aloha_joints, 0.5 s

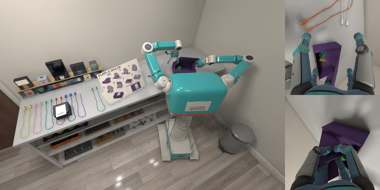R joints 90 77 -70 138 -121 61 141, 470 -173 130, 66 32 -68, -59 77 -22, 3, tips 0 -10 122, 11 0 121, 0 7 123, -7 0 123. L joints 122 53 -82 110 95 -82 -55, 474 95 211, 46 -2 -89, 67 67 33, 126, tips 0 73 123, 73 0 123, 0 -72 123, -73 0 123. Torso joints 297. Base. Camera -757 461 973, 68 -3 -73, -4 -100 0
[2.132, 0.919, -1.439, 1.913, 1.653, -1.424, -0.953, 1.00, 0.000, 0.073, 0.123, 0.073, 0.000, 0.123, 0.000, -0.072, 0.123, -0.073, 0.000, 0.123, 1.565, 1.346, -1.230, 2.405, -2.117, 1.066, 2.456, 0.03, 0.000, -0.010, 0.122, 0.011, 0.000, 0.121, 0.000, 0.007, 0.123, -0.007, 0.000, 0.123, 0.297, 0.000, 0.000, 0.000]

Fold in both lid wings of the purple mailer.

[2.166, 0.804, -1.454, 1.847, 1.647, -1.415, -0.903, 1.00, 0.000, 0.073, 0.124, 0.073, 0.000, 0.123, 0.000, -0.072, 0.123, -0.073, 0.000, 0.123, 1.568, 1.352, -1.237, 2.392, -2.089, 1.050, 2.403, 0.00, -0.002, -0.002, 0.118, 0.006, 0.005, 0.119, -0.006, -0.013, 0.109, 0.017, 0.003, 0.104, 0.297, 0.000, 0.000, 0.000]
